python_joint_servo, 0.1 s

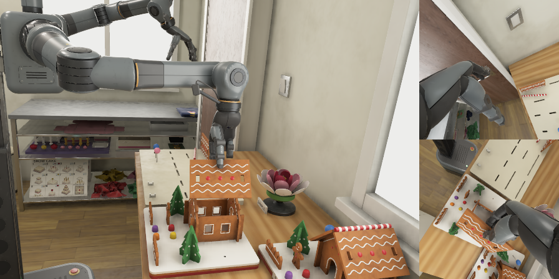R joints 11 80 -8 84 76 -93 -71, 431 -644 215, -24 -62 -75, 25 70 -66, 1, tips 17 38 124, 24 57 124, 6 54 125, -14 43 56. L joints 98 54 -70 88 -104 80 -124, 605 36 429, 0 0 -100, -100 0 0, 96, tips 17 13 122, 29 -106 123, 6 -107 125, -18 -107 121. Torso joints 769. Base. Camera 28 -1312 513, 46 84 -29, 88 -46 8
right.servo_j([0.187, 1.397, -0.148, 1.464, 1.329, -1.621, -1.242])
right.gripper.move(0.001)
right.move_thumb(0.017, 0.038, 0.124)
right.move_index(0.024, 0.057, 0.124)
right.move_middle(0.006, 0.054, 0.125)
right.move_ring(-0.014, 0.043, 0.056)
left.servo_j([1.712, 0.950, -1.227, 1.535, -1.817, 1.389, -2.159])
left.gripper.move(0.096)
left.move_thumb(0.017, 0.013, 0.122)
left.move_index(0.029, -0.106, 0.123)
left.move_middle(0.006, -0.107, 0.125)
left.move_ring(-0.018, -0.107, 0.121)
torso.move(0.769)
base.move(0.000, 0.000, 0.000)

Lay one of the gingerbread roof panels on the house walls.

right.servo_j([0.189, 1.358, -0.230, 1.429, 1.263, -1.576, -1.354])
right.gripper.move(0.000)
right.move_thumb(0.018, 0.052, 0.119)
right.move_index(0.024, 0.050, 0.122)
right.move_middle(0.006, 0.046, 0.120)
